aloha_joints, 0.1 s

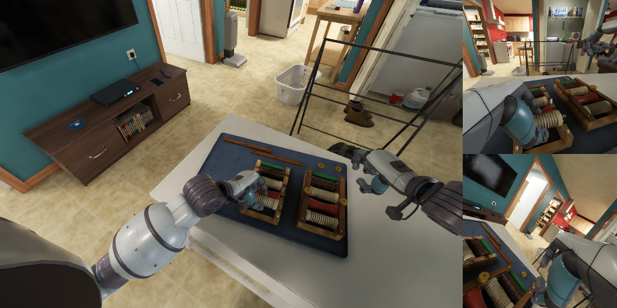R joints 63 69 -64 126 23 -36 53, 640 -208 961, 34 17 -92, 83 41 38, 11, tips 24 36 134, 26 81 135, 8 55 93. L joints 12 26 -21 132 20 -62 46, 511 50 859, 9 -52 -85, -100 -1 -10, 16, tips 21 -33 153, 23 -83 155, 9 -55 79. Torso joints 506. Camera 170 28 1472, 61 23 -76, 36 -93 0
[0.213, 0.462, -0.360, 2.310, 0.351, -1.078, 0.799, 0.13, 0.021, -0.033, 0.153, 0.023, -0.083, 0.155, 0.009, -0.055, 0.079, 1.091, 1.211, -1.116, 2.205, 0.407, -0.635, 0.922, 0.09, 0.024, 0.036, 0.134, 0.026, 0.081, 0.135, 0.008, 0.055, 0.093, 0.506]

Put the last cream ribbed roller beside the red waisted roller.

[0.211, 0.461, -0.361, 2.305, 0.350, -1.073, 0.797, 0.00, 0.022, -0.048, 0.150, 0.025, -0.070, 0.151, 0.009, -0.055, 0.079, 1.091, 1.211, -1.116, 2.205, 0.407, -0.635, 0.922, 0.09, 0.024, 0.036, 0.133, 0.025, 0.081, 0.135, 0.008, 0.054, 0.093, 0.506]
